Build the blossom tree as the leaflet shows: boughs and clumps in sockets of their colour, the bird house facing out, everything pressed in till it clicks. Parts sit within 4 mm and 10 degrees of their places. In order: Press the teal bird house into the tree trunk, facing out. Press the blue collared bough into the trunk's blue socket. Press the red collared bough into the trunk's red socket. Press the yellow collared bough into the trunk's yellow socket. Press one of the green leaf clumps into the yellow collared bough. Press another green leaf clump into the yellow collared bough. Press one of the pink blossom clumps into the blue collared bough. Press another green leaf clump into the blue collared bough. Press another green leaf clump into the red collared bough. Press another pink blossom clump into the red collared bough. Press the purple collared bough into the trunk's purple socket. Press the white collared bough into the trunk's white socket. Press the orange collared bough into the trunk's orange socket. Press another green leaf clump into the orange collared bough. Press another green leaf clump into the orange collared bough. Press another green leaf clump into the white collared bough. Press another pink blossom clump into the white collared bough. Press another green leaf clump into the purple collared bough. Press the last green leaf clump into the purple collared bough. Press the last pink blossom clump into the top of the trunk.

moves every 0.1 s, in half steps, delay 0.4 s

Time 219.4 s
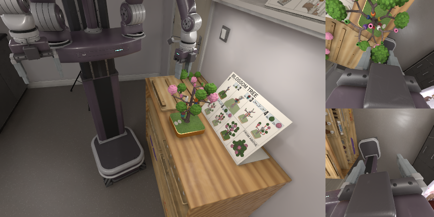C540 R400582378500600500414500449094e387473425 L527600427497600498423496437049e498487459

hold
hold
L499500503
hold
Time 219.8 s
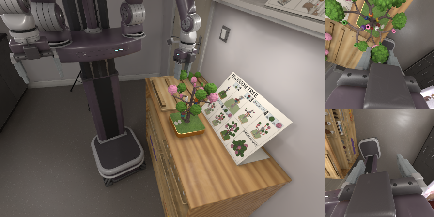C540 R400582379500600500414500449094e387473425 L527600427497600497423496437049e498487459

hold
hold
hold
hold
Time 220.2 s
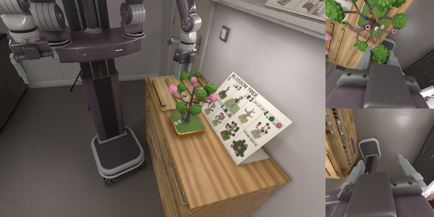C540 R400582378500600500414500449094e387473425 L527600427496600497423496437049e498487459

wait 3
L494516501501500502500
L491534500
L493540499
L496538500498500501500
L496532502
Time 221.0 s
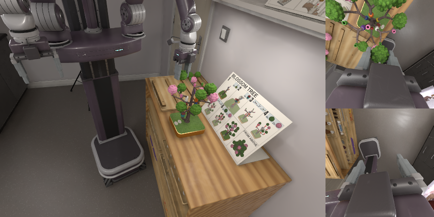C540 R400582378500600500414500449094e387473425 L527600427496600497423496437049e499488458

L497524504500500500500
L496520502
L498520501
L498520501
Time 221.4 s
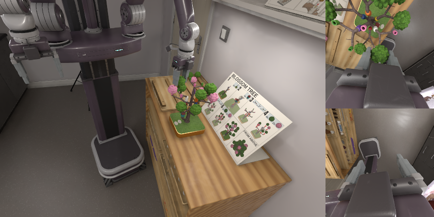C540 R400582378500600500414500449094e387473425 L526608427495600498423495437049e501492455

L499520503
L499522503
hold
hold
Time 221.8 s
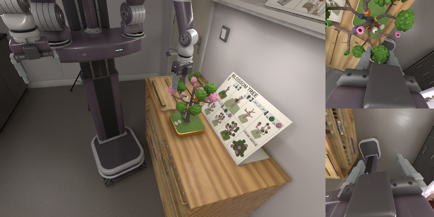C540 R400582379500600500414500449094e387473425 L525614427495600498423495437049e503496453

L498508501
L498494501
L498492501
hold
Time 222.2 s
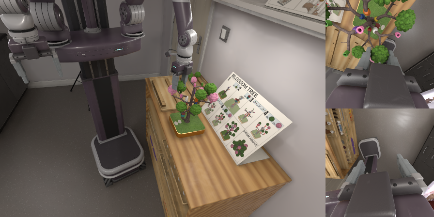C540 R399582379500600500414500449094e387473425 L525614427496600498423496437049e504496453

hold
L497492504498500501515
hold
hold
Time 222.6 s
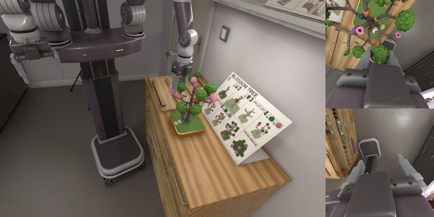C540 R401582378500600500414500449094e387473425 L525614427495600498423495437049e503495453

hold
L498496501
L500480500
L503462507
